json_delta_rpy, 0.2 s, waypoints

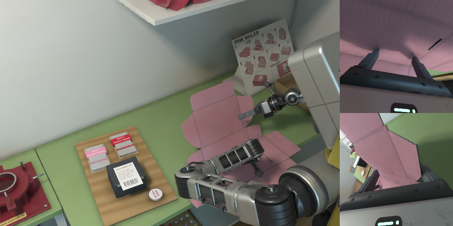R 558 -157 135, 55 65 -53, 46 -76 -45, 100. L 444 4 18, 50 2 -86, -3 100 0, 90. Base. Camera -254 689 1060, 67 -40 -63, -52 -85 -2

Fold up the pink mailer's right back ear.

{"right": {"position": {"x": -8.9, "y": -41.6, "z": -3.2}, "rotation": {"roll": 3.1, "pitch": 3.6, "yaw": -3.2}}, "left": {"position": {"x": -1.5, "y": 0.6, "z": -6.8}, "rotation": {"roll": 0.9, "pitch": 0.7, "yaw": 0.0}}, "base": {"forward": 0.2, "left": 0.0, "turn_left": 0.0}}
